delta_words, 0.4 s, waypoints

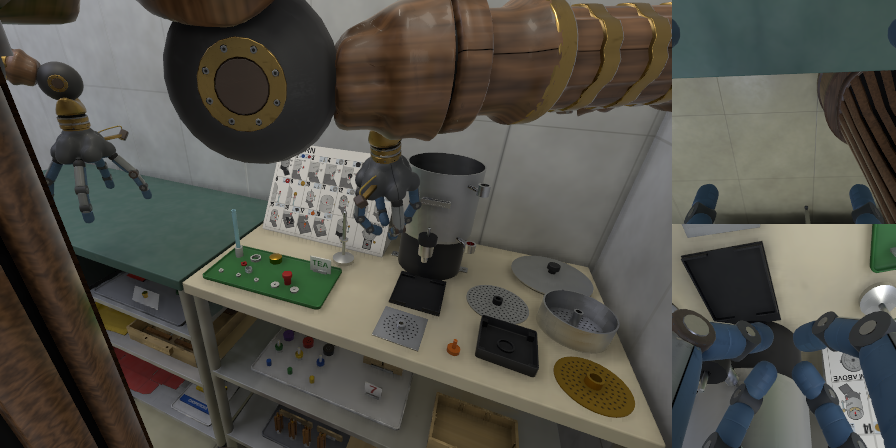R 129 359 676, 15 97 20, -22 -16 96, 29, tips 0 -26 177, 24 0 176, 0 23 176, -23 0 176. L -612 360 806, 0 100 1, 94 0 34, 195, tips 0 110 179, 110 0 179, 0 -110 179, -110 0 179. Base. Camera 548, 1 46 89, 100 -2 0

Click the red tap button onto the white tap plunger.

R left 152 down 64 away 12 tipnear 7 tipleft 5 open 9t500497502i505500503m500506503r493500503 L left 1 near 1 tipaway 0 B500500500
